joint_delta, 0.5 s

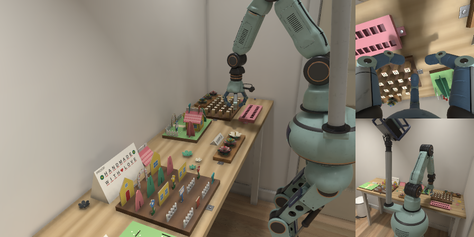R joints 12 23 128 5 22 -63, 355 -79 90, 1 1 -100, 70 72 1, 44, tips 0 -30 133, 26 15 133, -26 15 133. Torso joints 291. Base. Camera -3 1241 616, 43 -81 -39, -89 -45 -5

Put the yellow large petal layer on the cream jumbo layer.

R630562363504580451499t500500500i500500500m500500500 B500500500
